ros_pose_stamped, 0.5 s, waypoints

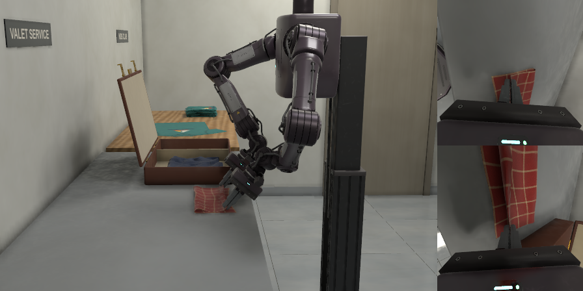R 326 -99 23, 64 2 -77, 77 2 64, 2. L 314 145 22, 64 2 -77, 77 2 64, 2. Base. Camera 333 1733 571, 1 -98 -21, -100 0 0
right_pose: {position: {x: 0.3256, y: -0.0994, z: 0.0225}, orientation: {x: 0.654, y: 0.675, z: 0.246, w: 0.236}}
right_gripper: {position: 0.0021}
left_pose: {position: {x: 0.3139, y: 0.1452, z: 0.0223}, orientation: {x: 0.655, y: 0.675, z: 0.245, w: 0.238}}
left_gripper: {position: 0.0021}
base: {forward: 0.0000, left: 0.0000, turn_left: 0.000}

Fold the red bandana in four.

right_pose: {position: {x: 0.3253, y: -0.0999, z: 0.0229}, orientation: {x: 0.653, y: 0.677, z: 0.242, w: 0.239}}
right_gripper: {position: 0.0241}
left_pose: {position: {x: 0.3138, y: 0.1467, z: 0.0228}, orientation: {x: 0.655, y: 0.675, z: 0.244, w: 0.238}}
left_gripper: {position: 0.0241}
base: {forward: -0.0001, left: -0.0001, turn_left: 0.000}
